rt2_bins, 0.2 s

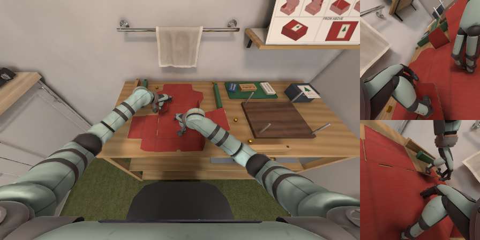R 476 1 13, 3 1 -100, 85 53 3, 81, tips 13 -10 102, 18 89 104, 4 91 105. L 603 82 37, 12 -12 -99, -71 68 -17, 28, tips 15 -11 91, 13 -66 92, 5 -37 62. Base. Head 0 50. Camera 108 0 583, 58 0 -82, 0 -100 0

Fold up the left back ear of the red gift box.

0 128 128 128 128 128 128 27 128 128 128 128 128 128 128 128 128 128 120 119 128 128 128 169 127 128 128 128 128 128 128 128 128 128 128 128 128 128
